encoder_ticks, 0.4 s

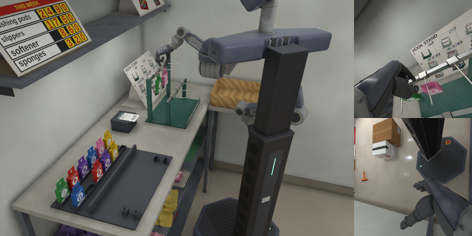R joints -18 -16 -14 90 -15 -109 -73, 147 -229 -22, -10 -90 -43, -49 42 -76, 96, tips 15 -12 123, 21 106 124, 4 106 125, -13 107 122, -28 104 102. L joints -41 75 64 76 -87 -74 30, 612 247 321, 5 4 -100, -54 -84 -6, 4, tips 15 -33 124, 16 -61 126, 7 -44 74, -10 -40 66, -21 -39 60. Torso joints 673. Base. Camera -965 815 944, 79 -33 -51, -38 -92 1
1842,1868,1892,3067,1873,807,1217,96,15,-12,123,21,106,124,4,106,125,-13,107,122,-28,104,102,1583,2903,2772,2908,1061,1202,2389,4,15,-33,124,16,-61,126,7,-44,74,-10,-40,66,-21,-39,60,673,0,0,2048

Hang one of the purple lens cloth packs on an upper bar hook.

1842,1868,1892,3068,1873,806,1217,96,15,-12,123,21,106,124,4,106,125,-13,107,122,-28,104,102,1580,2916,2794,3084,1097,1206,2202,7,15,-31,124,16,-62,126,7,-44,74,-10,-40,66,-21,-39,59,672,0,0,2048
